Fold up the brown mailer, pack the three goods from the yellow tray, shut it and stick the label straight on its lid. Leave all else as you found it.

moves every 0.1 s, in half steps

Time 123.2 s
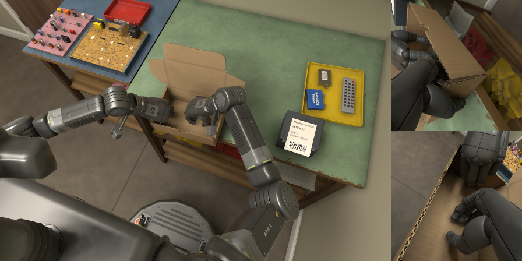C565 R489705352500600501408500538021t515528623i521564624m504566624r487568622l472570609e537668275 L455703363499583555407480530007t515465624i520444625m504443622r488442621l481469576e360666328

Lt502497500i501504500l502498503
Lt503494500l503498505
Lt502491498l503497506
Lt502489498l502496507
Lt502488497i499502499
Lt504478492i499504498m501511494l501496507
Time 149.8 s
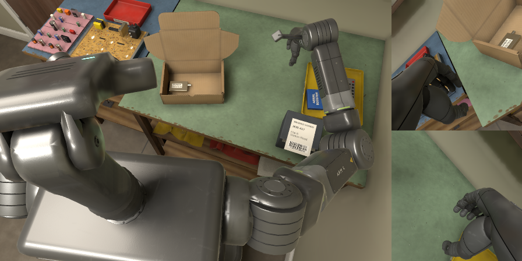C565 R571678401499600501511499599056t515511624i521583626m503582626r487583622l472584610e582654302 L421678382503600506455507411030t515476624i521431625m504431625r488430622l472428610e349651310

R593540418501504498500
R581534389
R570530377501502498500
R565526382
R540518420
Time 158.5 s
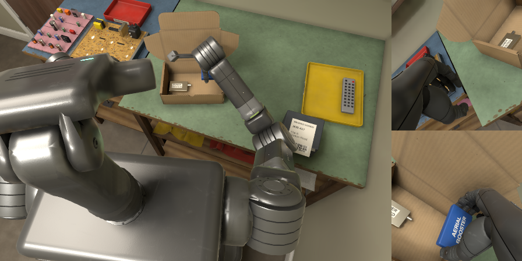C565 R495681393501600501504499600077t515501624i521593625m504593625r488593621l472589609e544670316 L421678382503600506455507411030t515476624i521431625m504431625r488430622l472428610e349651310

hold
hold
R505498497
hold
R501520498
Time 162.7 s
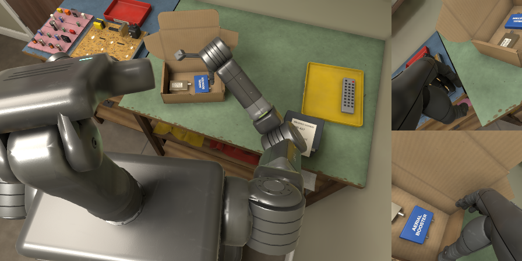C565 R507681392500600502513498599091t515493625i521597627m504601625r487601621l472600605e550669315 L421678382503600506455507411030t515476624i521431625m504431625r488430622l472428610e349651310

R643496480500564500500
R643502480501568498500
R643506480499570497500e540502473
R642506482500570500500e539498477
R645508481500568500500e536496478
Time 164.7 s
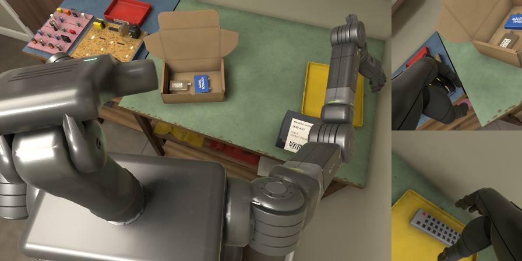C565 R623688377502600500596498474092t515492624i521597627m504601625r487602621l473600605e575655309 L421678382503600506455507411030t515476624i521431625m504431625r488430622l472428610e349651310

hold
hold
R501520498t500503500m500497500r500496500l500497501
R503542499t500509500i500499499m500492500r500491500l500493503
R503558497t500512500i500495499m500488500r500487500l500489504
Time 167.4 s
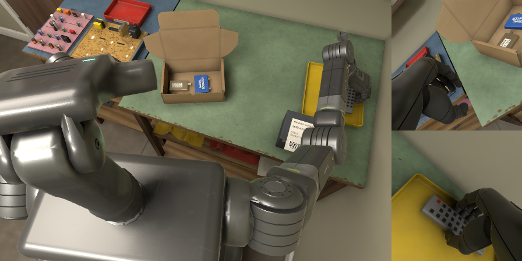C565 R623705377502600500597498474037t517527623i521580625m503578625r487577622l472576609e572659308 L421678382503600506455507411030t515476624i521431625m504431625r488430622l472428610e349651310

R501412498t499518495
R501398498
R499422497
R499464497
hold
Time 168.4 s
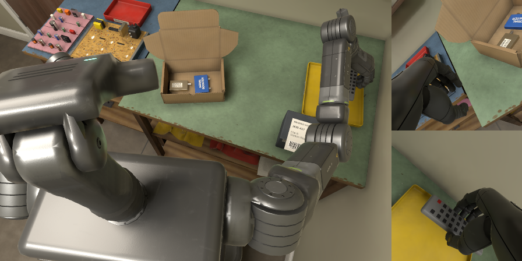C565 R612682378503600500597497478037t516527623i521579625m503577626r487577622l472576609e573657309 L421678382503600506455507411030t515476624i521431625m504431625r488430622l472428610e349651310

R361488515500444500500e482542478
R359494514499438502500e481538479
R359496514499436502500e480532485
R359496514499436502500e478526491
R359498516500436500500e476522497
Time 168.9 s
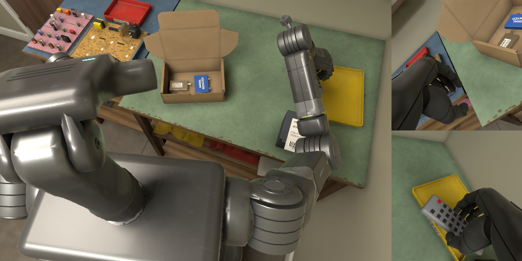C565 R583681382503600501598497520037t516527623i521579625m503577626r487577622l472576609e569665305 L421678382503600506455507411030t515476624i521431625m504431625r488430622l472428610e349651310

R359498516500436500500e474518502
R361498515500436500500e473516506
R361496515499436502500e471512512
R363498515499438502500e470510516
R363496515499438502500t498518495i500494500m501488497
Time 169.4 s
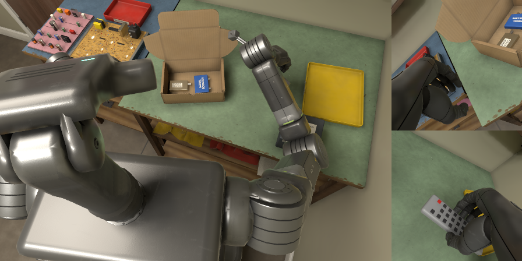C565 R546680387502600502571497570037t516527623i521579625m503577626r487577622l472576609e562669307 L421678382503600506455507411030t515476624i521431625m504431625r488430622l472428610e349651310

R363498515500438500500
R363498515500438500500
R361498515499436502500
R365496516501438503500
R365496516501440503500e458490533
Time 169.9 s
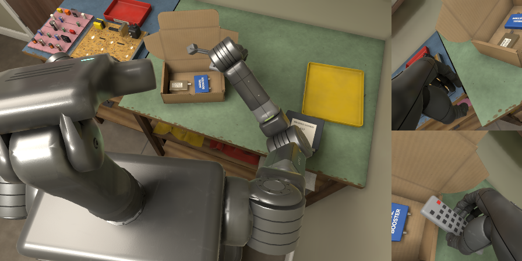C565 R513680391501600502527497596037t515526624i521579626m504577626r487577622l472576609e552669313 L421678382503600506455507411030t515476624i521431625m504431625r488430622l472428610e349651310

R363498515502444501500e454484538
R363496515500464500500e449470549
R372498514499484502500e435472547
R413496508
R463498503
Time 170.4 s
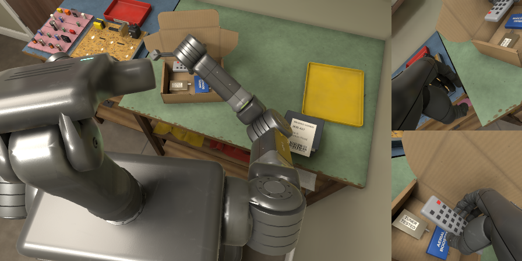C565 R483680395500600502501498600037t515526624i521579626m504577626r487577622l472576609e539664323 L421678382503600506455507411030t515476624i521431625m504431625r488430622l472428610e349651310

hold
R507496498502500501500
hold
R501498498
R500516500
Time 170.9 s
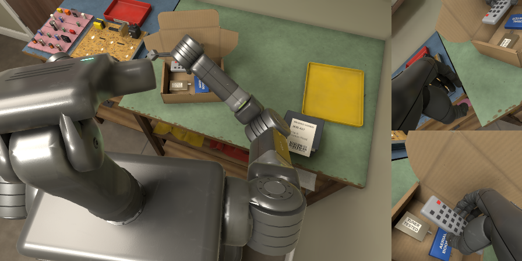C565 R483680395500600503501497600037t515526624i521579626m504577626r487577622l472576609e539664323 L421678382503600506455507411030t515476624i521431625m504431625r488430622l472428610e349651310

R501548498
R503578497
R503590497t500518494m501488496
R503576499
R501552498
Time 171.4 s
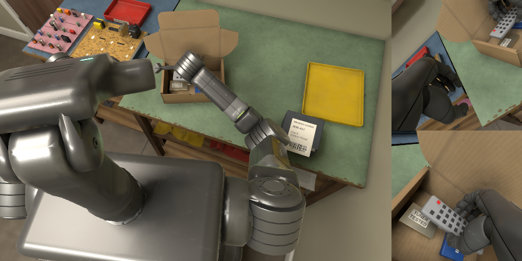C565 R483696395500600503501497600037t515526623i521579626m504577625r487577622l472576609e539670317 L421678382503600506455507411030t515476624i521431625m504431625r488430622l472428610e349651310

R501528498
R501520498
R503514499
hold
hold
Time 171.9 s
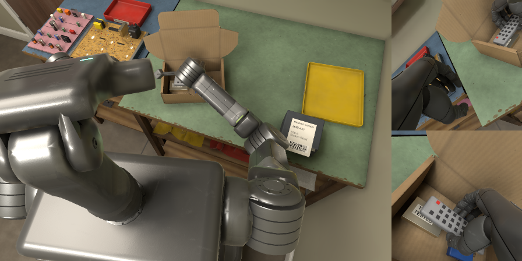C565 R482702395500600503501497600037t515526623i521579626m504577625r487577622l472576609e539672316 L421678382503600506455507411030t515476624i521431625m504431625r488430622l472428610e349651310

hold
hold
hold
R503498497t501518495
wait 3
Rt500514497i500496500m500491498
Rt500505499i500499500m500497499r500499500
Rt500499500i500501500m500501500r500501500l500501500
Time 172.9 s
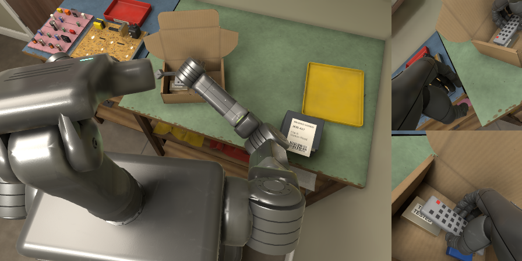C565 R483702395500600503501497600038t516526624i521580626m504578625r487577622l472576609e539672316 L421678382503600506455507411030t515476624i521431625m504431625r488430622l472428610e349651310

Rt500499500i500501500m500501500r500502500l500502500
Rt500498500i500502500m500502500r500503500l500503500
Rt500498500i500502500m500502500r500503500l500503500
Rt500493500i500505500m500505500r500505500l500505500
Rt499490501i500503500m500504500r500502500l500505500
Ri500500499m500501500
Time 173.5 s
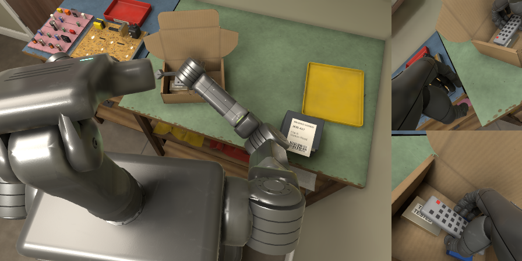C565 R483702395500600503501497600051t516518624i521585626m504583625r487582622l472582609e539672316 L421678382503600506455507411030t515476624i521431625m504431625r488430622l472428610e349651310

Rt499494500i500497499m500498500
Rt500497500i500497500
hold
hold
R501460496 L524502503501524498500
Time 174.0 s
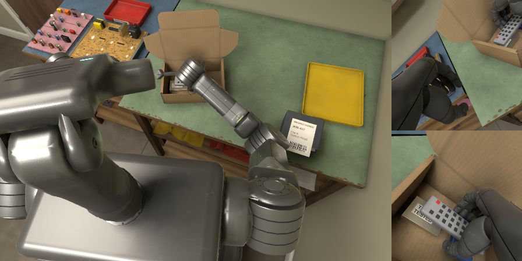C565 R483702395500600503501497600054t515512624i521581626m504581625r487582622l472583609e539672316 L421678382503600506454507411030t515476624i521431625m504431625r488430622l472428610e349651310

R502418492502500501500e507476523 L546506506501550498500
R501380484512500502500e513472525 L562510511503566499500
R504372474521500500500e517476518 L563510512503566499500
R507364473527500500500e515476517 L563510512503566499500
R510362480530500499500e514468523 L564510510501566498500
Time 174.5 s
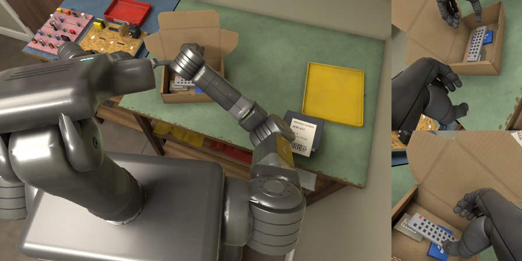C565 R483677392500599514501486599054t515512624i521581626m504581625r487582622l472583609e542667320 L434680384507600505419508441030t515476624i521431625m504431625r488430622l472428610e355653318

R516360490530500499500e527446536 L562510509501566498500
R519362500530500499500e529434541 L562510511501566496500
R523362507529500501500e525434539 L563510512503568497500
R520368517527500500500e513442533 L560514510503564499500
R516380541529500501500e503446530 L542524505503542499500
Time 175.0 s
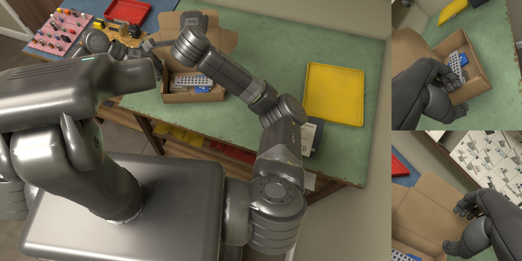C565 R487642394500592540501460592054t515512624i521581626m504581625r487582622l472583609e548654328 L450684387510599500401510496030t515476624i521431625m504431625r488430622l472428610e371655331

R511402571527500500500 L518536502
R504438602521500500500 L501542498500504500500
R496472612 L498534499
R495494582504500499500 L498524499
R498502539 L499524497
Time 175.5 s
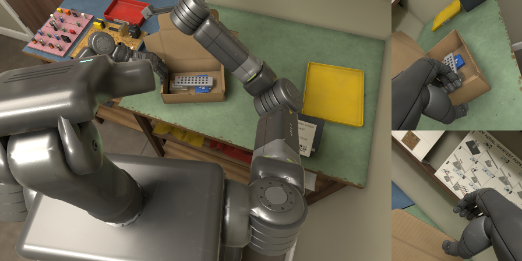C565 R488631415501587550501450587054t515512624i521581626m504581625r487582622l472583609e544645334 L451689387513599500401513500029t515476624i521431624m504432625r488430622l472428610e374657332

Lm500499501
R502502501 Li499499501m500498501
Li499499502
hold
hold
R501502504 L496524499m501498501
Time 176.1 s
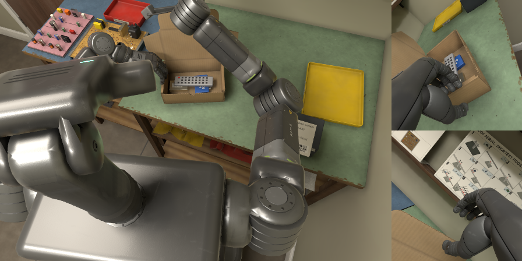C565 R488631415501586550501450586054t515512624i521581626m504581625r487582622l472583609e543645334 L451688387513599500401513500029t515476624i521432625m504431625r488430622l472428610e374657332

Li500498501
hold
Lm500498501
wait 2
R501520503t500506500i500495500m500494500r500494500l500495500
R503544505t500511500i500489500m500489500r500489500l500489500
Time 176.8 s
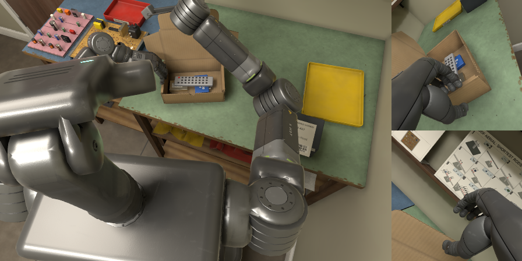C565 R487632416501586550501450586052t515513624i521580626m504580625r487581622l472582609e543645334 L451688387513599500401513500030t515476624i521431626m505430625r488430622l472428610e374657332

R504562508500498500500t500512500i500488500m500488500r500488500l500489500e512528483 Lm499499501
R503558509t500502500i500498500m500499500r500494500l500494500e514526483
R503536505t501511498i500494499m500497499r500496500l500496500
R501516503t500502500i500497500m500497500
Rt500503500 Li499498501
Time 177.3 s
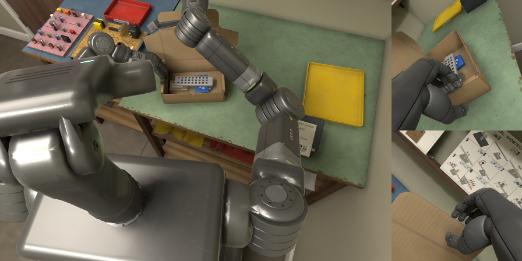C565 R488643417500586550500450586026t516527624i521568625m504570625r487569622l472570609e545650330 L451688387513599500401513500030t515476624i521431626m504431625r488430622l472428610e374657332

Rt500505499i500496499m500498500
Rt499500500i501500500
Rt501511500i501494500m500494501r499494501l499492500 Lm500498501
Rt503521494i501488496m500489495 Li500497500
Rt504525491i500488496m500489495r500494501l500492500
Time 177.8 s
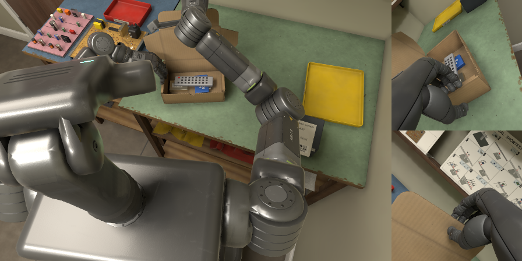C565 R488643417500586550500450586009t516537623i522561625m504562625r486564623l471564610e545650330 L451688387513599500401513501030t515476624i521431626m504431625r488430622l472428610e374657332

Rt504524490i499488496m501489495r501492499l501496500 Lm500498500
Rt504524486i499489495m501489494r501492499
Rt504525484l501498499 Li500498501
Rt504525484m500490494r501493498l502497499 Lm500498501
Rr501491496l502496499
Rr502490495l502496499 Li500498502
Rt503524486r502489495
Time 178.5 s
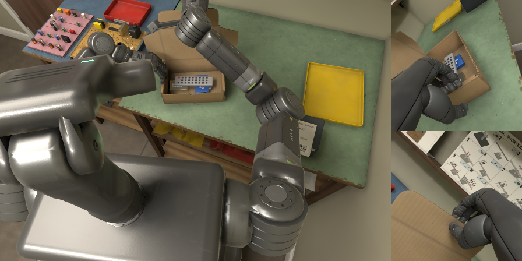C565 R488643417500587550499450587000t518544620i522557623m504558622r488557622l473558609e545650330 L451689387513599500401513500030t515476624i521431625m504430625r488430622l472428610e374657332

Lm499498502
hold
Li499498501m500499501
Lm500499501
hold
hold
R503498503
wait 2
Li499497500
hold
R501498498502502501500
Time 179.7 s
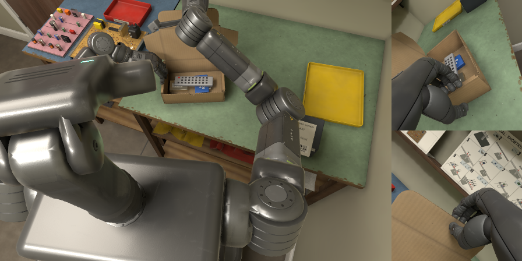C565 R488643417500587550499450587000t518544620i522557623m504558622r488556622l473558609e545650330 L451688387513599500401513501030t515476624i521431625m504430625r488430622l472428610e374657332

R501502492512504502500 Lm500499501
R500510481525504502500
R499518468542504501500
R498526460546502500500
R499526468535502501500
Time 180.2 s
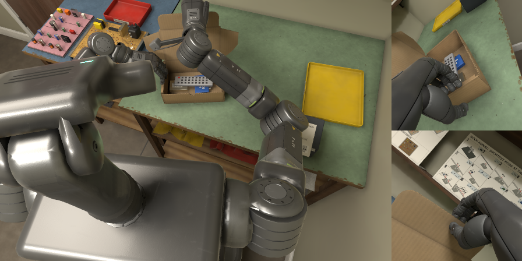C565 R488643413501575566500434575000t518544620i522557623m504558622r488557623l473558609e549659324 L451689387513599500401513501030t515476624i521431625m504430625r488430622l472428610e374657332

Rr499496498l499502501 Li500498501m501500501
Rr499494497l498503501
Rt503523487r499492496l497502501
Rr501489495
Ri499488495r503489495l500498500
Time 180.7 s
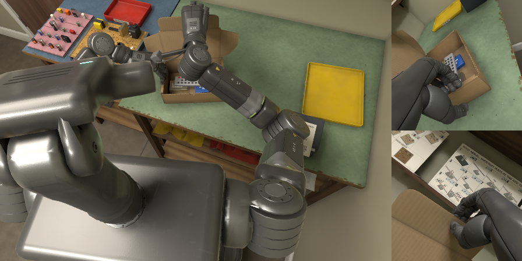C565 R488644410501567574500426567000t517546619i522558623m504559622r485558623l471562610e550662321 L451689387513599500401513500030t515476624i521430625m505431626r488430622l472428610e374657332

R503526497510502501500l502496500 Lm500498500
R507540483535502503500e514548450
R508556473552502502500e515568425
R507570473556500503500r501493498l500498499e508570421
R505576483547500502500r501490497l499499499 Li500500501m499500500
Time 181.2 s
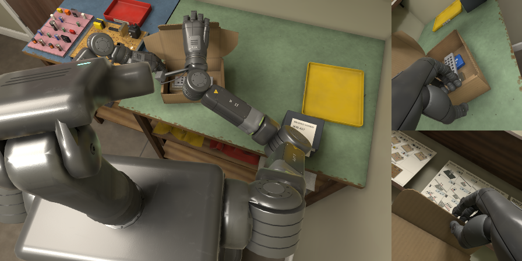C565 R488648406502542591500409542000t518546619i523558623m504559622r487558623l473560610e552671311 L451689387513599500401513500031t515476624i521429625m505430625r488430622l472428610e374657332

R506570489541500503500 Li501500501
R504552495531500501500r501489496l499500499
R504532499m500491496r501489495
Rt503524486i498490496r502489495 Li500500501m500501500
hold
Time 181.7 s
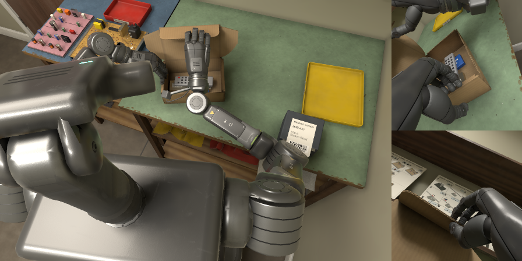C565 R488656404501521598499402521000t518545620i522557622m503557621r487557622l472560608e551677304 L451688387513599500401513500030t515476624i521430626m504431625r488430622l472428610e374657332

hold
R502518492495500503500t501513494i499495498m500496498r500499500
R500528481t500499500i501500500m501500500r499500500
R500540479492500504500i501501500m500501500r499501500l500501500
R502546486493500502500t500499500i501501500m500501500r500501500l500502500
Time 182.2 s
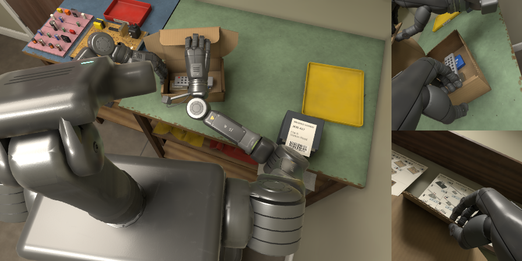C565 R488659401501523597500403523002t518542621i523559623m503559621r487558623l472560608e551678302 L451688387513599500401513500029t515476624i521431626m504431625r488430622l472428610e374657332

R501550496t500499499i500502500m500502500r500501499l500503500
R502552501500500500500t500499499i500502500m500501500r500502499l500503500
R500546506504502501500t499488501i500508501m500507501r501505499l500509500
R501540509506500502500t498485503i499511502m501509503r500510499
R501534511508500501500t498486503i498512502m501509503r501510499l500506501
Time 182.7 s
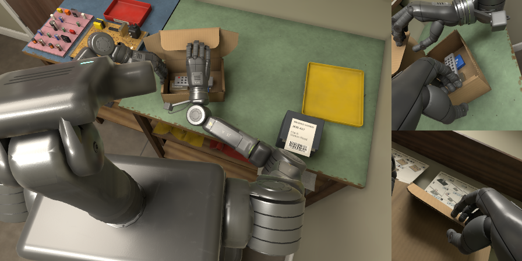C565 R488668400501521598500402521023t516531622i523569624m503570624r487567622l472569609e550680300 L451688387513599500401513500030t515476624i521431626m504431625r488430622l472428610e374657332

R501528511508500501500t499493502i498509501m502506502r501507499
R499520508i497506501r501501500l500501500
Ri498502500m501498500r500498500
Ri499499500m500496500r500496500
Ri501495500m500495500 Li500498500
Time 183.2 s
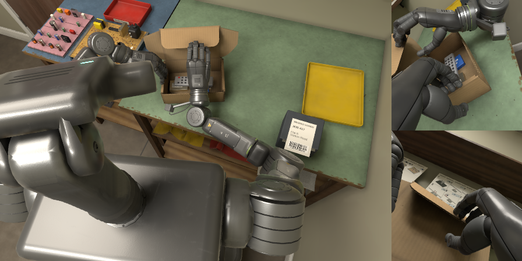C565 R487670401501516599500401516038t515524624i520578626m504577626r488572622l472572609e548680301 L451688387513599500401513500030t515476624i521431626m504431625r488430622l472428610e374657332

Ri501493500m500494499r500496500
Ri501493500m500494499r500496500
Rm500493498 Lm500499500
R503508503i500495499
Ri500496499
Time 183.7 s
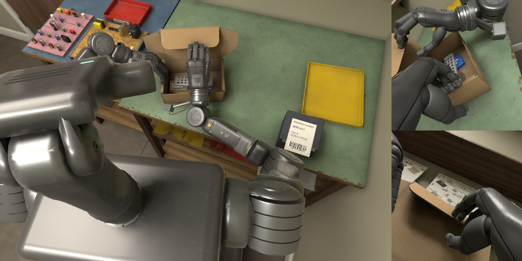C565 R487670401501516599500401516033t515524624i521572626m504573625r488568622l472572609e548680301 L451689387513599500401513500030t515476624i521430625m504431625r488430622l472428610e374657332

R503504503i500496499m500495499r500501500
R502486501490500499500
R502466494481500500500 Lm501499501
R502448482475502500500r500501500e518498489 Li500500502
R502444467472500502500e519498487
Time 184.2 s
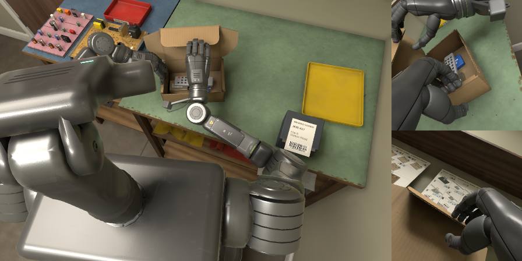C565 R487664399501528596500404528029t515524624i521568625m504569625r488570622l472572609e550680299 L451688387513599500401513500030t515476624i521431625m505431625r488430622l472428610e374657332

R502448442479500500500m499501500e522502478
R501458425i500500501m500503500e520510469
R500474441 Li499499500m499500500
R502488473m500501500
Ri500501500m500498501
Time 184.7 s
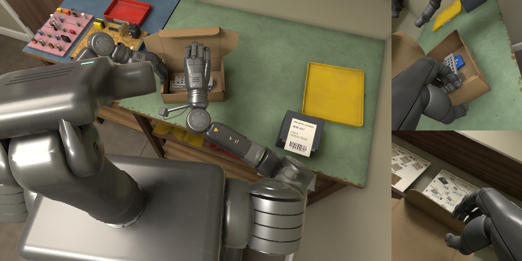C565 R488657387501534594500406534031t515524624i521569626m504571625r488570622l472572609e554681294 L451688387513599500401513500030t515476624i521431625m504431625r488430622l472428610e374658332

hold
Lm500499500
hold
R499502502
Li500499501
R499504504
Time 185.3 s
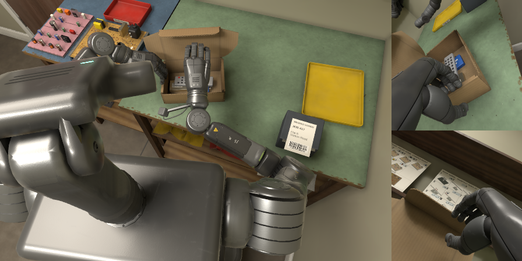C565 R487657387501534594500406534030t515524624i521569626m504569626r488570622l472572609e554681294 L451688387513599500401513500030t515476624i521431625m504431625r488430622l472428610e374657332

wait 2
Li501499501
hold
L496506499
L497472497i500498500
L499456497i500499500
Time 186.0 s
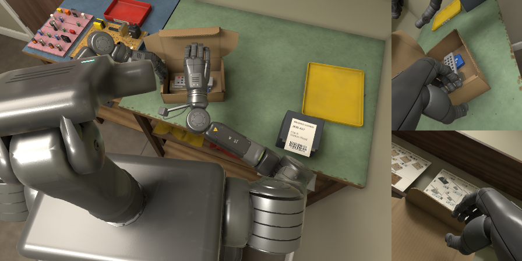C565 R487658387501534594500406534030t515524624i521569626m504569626r488570622l472572609e554681294 L451688387512599499401512500031t515476624i521430626m504430625r488430622l472428610e374657332

L503460499
R501496496 Li500501500
L501496496
hold
hold
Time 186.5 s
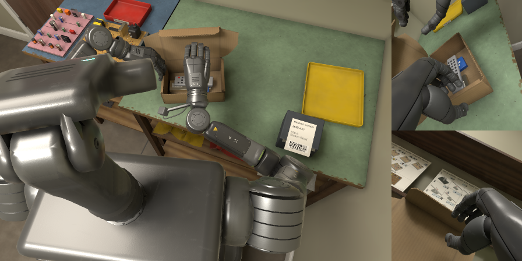C565 R487657388501534594500406534030t515524624i521569626m504569626r488570622l472572609e554681294 L451683387511599500401511500030t515476624i521430626m504430625r488430622l472428610e374655333

R503500499 B500501500
L503498499500498500500 B500503499
R505500497500498500500 L505498497 B500505497
R505498497 L506498495500498500500 B500506495
R509498499500496500500 L508498494500498500500 B500508494
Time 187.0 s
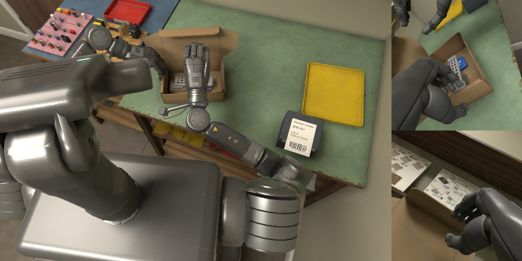C565 R487658388501534594500406534030t515524624i521569626m504569626r488570622l472572609e553681294 L451683387511599500401511500030t515476624i521430626m504430625r488430622l472428610e373655334

R511498497 L510498495502496501500 B500510493
R513498498500496500500 L511500493 B499512492
R511498497 L511500493500496500500 B499514491
R513498498500496500500 L511498491500496500500 B500515491
R513498498502496501500 L513498493500496500500 B500515490
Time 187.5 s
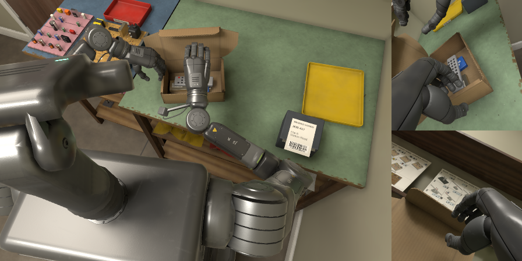C565 R487657387501534594500406534030t515524624i521569626m504569626r488570622l472572609e552680291 L450683387510599500401510500030t515476624i521430626m504430625r488430622l472428610e369656338

R515500500500494500500 L514498494500496500500 B500516489
R517500499 L517498493500496500500 B500517488
R515498498500496500500 L515498492501494498500 B500517489
R515498498502494501500 L515498492500494500500 B499517489
R516498497 L516498490500494500500 B499517489
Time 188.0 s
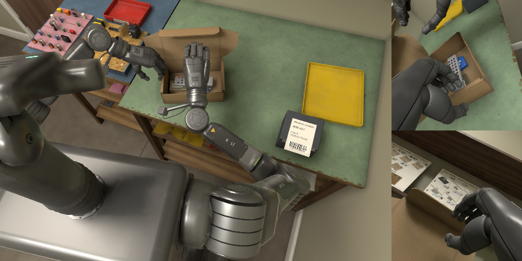C565 R487658388501534594500406534030t515524624i521570626m504569626r488570622l472572609e549678286 L450683387511599500401511500030t515476624i521430626m504430625r488430622l472428610e364657342

R516498497500496500500 L516496490 B500516489
R516498497500496500500 L515498492500496500500 B500516490
R516498501500496500500 L514498494500496500500 B500515490
R513498500500496500500 L513498493500496500500 B499514491
R511498497500496500500e518486497 L511498493500496500500 B500512491
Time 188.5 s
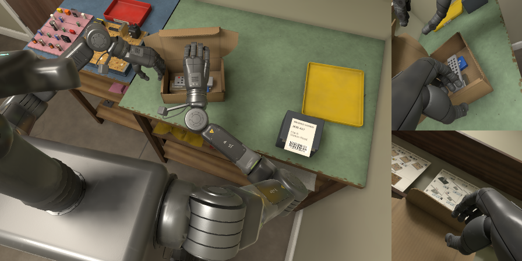C565 R487658388501534594501406534030t515524624i521570626m504569626r488570622l472572609e546676282 L450683387510599500401510500030t515476624i521430626m504430625r488430622l472428610e361657347

R509498497500496500500 L511498493 B500510493
R509498497 L510498495500498500500 B500509494
R509500499500498500500 L508500496500498500500 B499508495
R507498498 L505498497 B500506496
L501498496
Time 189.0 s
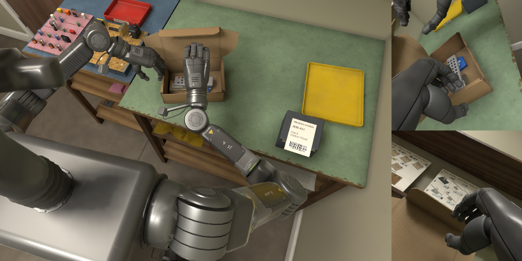C565 R487658387501534594500406534030t515524624i521569626m504569626r488570622l472572609e544674280 L450683387511599500401511500030t515476624i521430626m504430625r488430622l472428610e359658350

hold
hold
hold
L501498498
hold
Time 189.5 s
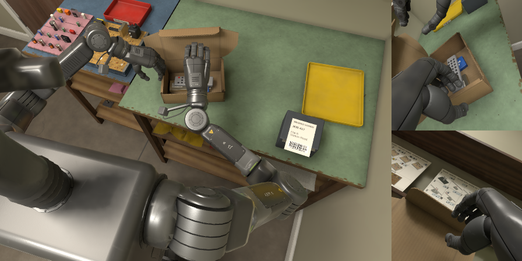C565 R487658388501534594500406534030t515524624i521570626m504569626r488570622l472572609e544674280 L450683387510599500401510500030t515476624i521430626m504430625r488430622l472428610e359658350

hold
R543502497484488524500 L489490513486480485500
R585506495468478549500 L480480525472460468500
R616506492457470564500e600412441 L472476535463446459500
R613508494456470566500e593402443 L475476534461444456500
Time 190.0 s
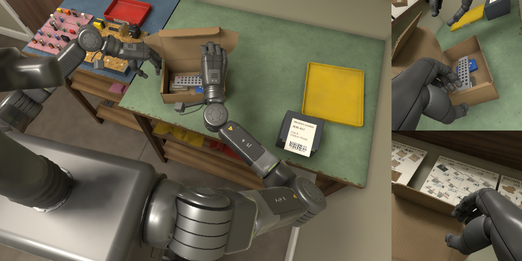C565 R499660387480547586518415550030t515524624i521570626m504569626r488570622l472572609e555665274 L448680391527596489406524477030t515476624i521430626m504430625r488430622l472428610e355661346

R615508501457470564500e580400454 L475478534461444456500
R612512512457470564500e562406469 L473480533461444456500
R604512529457470564500 L473480531463446459500
R591512545459472563500 L474480530464448461500
R576510564460474561500 L476482528466450462500
